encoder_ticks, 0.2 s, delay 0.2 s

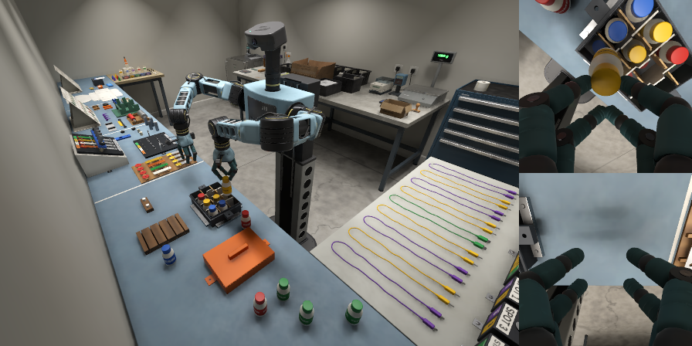R joints 113 71 -122 126 -89 77 -38, 385 -268 148, 0 1 -100, 1 -100 -1, 41, tips 19 -29 131, 19 29 131, -19 28 131, -19 -28 131. L joints 108 26 -105 121 -80 76 47, 341 36 185, 0 2 -100, 71 -70 -1, 23, tips 19 20 130, 19 -19 130, -19 -5 131, -19 6 131. Torso joints 716. Base. Camera 723 778 768, -49 -65 -57, -79 62 -3
3337,2853,658,3477,1031,2924,1618,41,19,-29,131,19,29,131,-19,28,131,-19,-28,131,3276,2342,848,3422,1142,2918,2579,23,19,20,130,19,-19,130,-19,-5,131,-19,6,131,716,0,0,2048

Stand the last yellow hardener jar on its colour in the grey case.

3337,2854,659,3477,1028,2929,1618,41,19,-29,131,19,28,131,-19,28,131,-19,-28,131,3252,2265,850,3384,1127,2897,2621,8,19,10,127,19,-4,125,-19,12,122,-19,-10,123,716,0,0,2048
